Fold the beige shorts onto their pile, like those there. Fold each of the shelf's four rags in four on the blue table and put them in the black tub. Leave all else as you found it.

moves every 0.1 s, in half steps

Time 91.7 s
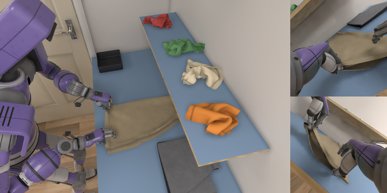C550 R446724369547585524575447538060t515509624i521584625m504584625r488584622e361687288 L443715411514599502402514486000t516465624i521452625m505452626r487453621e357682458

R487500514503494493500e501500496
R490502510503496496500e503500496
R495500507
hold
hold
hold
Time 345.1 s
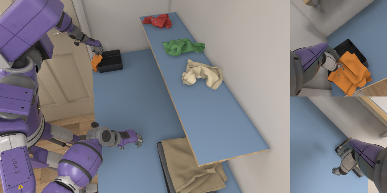C550 R478697346500600500587500549050t515514624i521579625m504579625r487580622e428633266 L411710530506600501403506477000t519455623i522440626m504448623r487442622e352602502

L535522509501500494500
L533524508501500494500
L533526508501500494500
L533526508501500494500
L531528508503500494500
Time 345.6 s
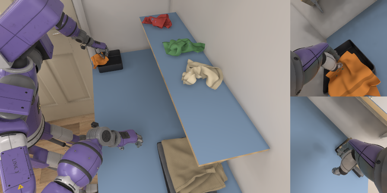C550 R478697346500600500587500549050t515514624i521579625m504579625r487580622e428633266 L421717532511599502403511477000t519455623i522440626m504448623r487442622e354613504

L529530509503500494500
L529530509501500494500
L527532509501500496500
L529528509503500494500
L533528508503498494500
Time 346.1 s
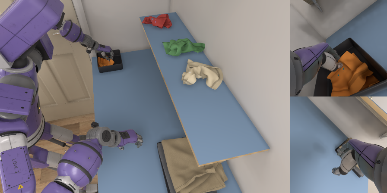C550 R478697346500600500587500549050t515514624i521579625m504579625r487580622e428633266 L429725534515599504404516477000t519455623i522440626m504448623r487442622e355626504

L535524509501500494500
L535518511501500494500
L535508511
L529506507501500496500
L523502506
